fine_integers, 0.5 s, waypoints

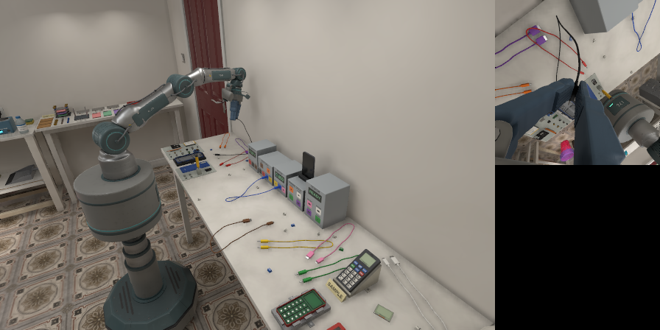R 692 130 247, -30 -23 -93, -73 -57 37, 8. Base. Camera 17 -1307 776, 41 78 -47, 87 -49 -5
69186,13041,24661,25042,-12242,-2401,805,0,0,0

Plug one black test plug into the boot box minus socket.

69190,13052,24658,25042,-12243,-2398,561,16,2,4
